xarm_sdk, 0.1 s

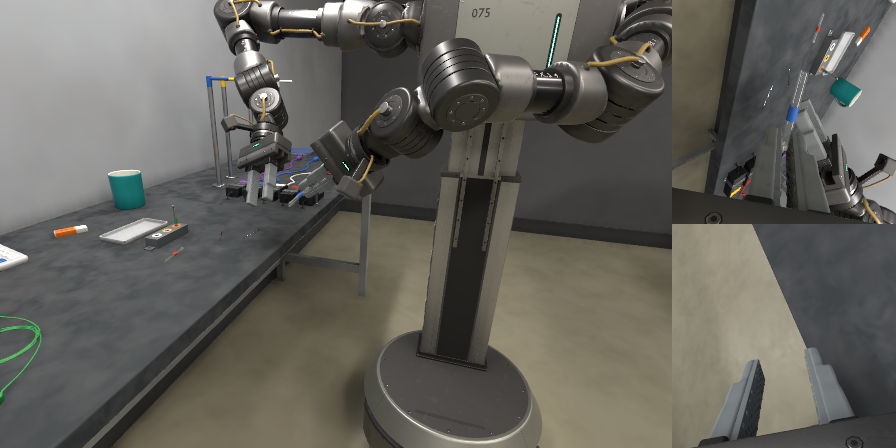R 395 -436 921, 65 19 -74, -18 -90 -39, 34. L 449 -309 966, -29 -78 -55, 11 -60 79, 6. Camera 1012 -88 1128, -89 -27 -35, -30 95 2
right.set_servo_cartesian([395.4, -435.7, 920.6, -151.9, -33.1, -27.8])
right.set_gripper_position(263)
left.set_servo_cartesian([449.5, -309.4, 966.2, 125.1, 15.1, -10.0])
left.set_gripper_position(48)

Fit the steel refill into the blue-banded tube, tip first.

right.set_servo_cartesian([364.5, -473.3, 887.3, -164.0, -40.5, -19.0])
left.set_servo_cartesian([449.1, -309.9, 966.3, 125.1, 15.0, -9.9])
left.set_gripper_position(0)
